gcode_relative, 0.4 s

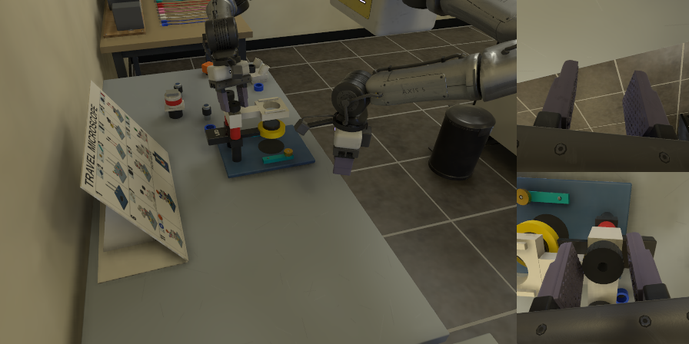R 471 152 199, -5 29 -95, 98 21 1, 42. L 280 409 159, 0 0 -100, -45 -89 0, 44. Base. Camera 645 1016 694, -21 -74 -64, -96 27 -1

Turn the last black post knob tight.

T1 G91 G1 X0.3 Y-0.8 Z-2.2 A-6.9 B-6.7 C31.1 S41.9
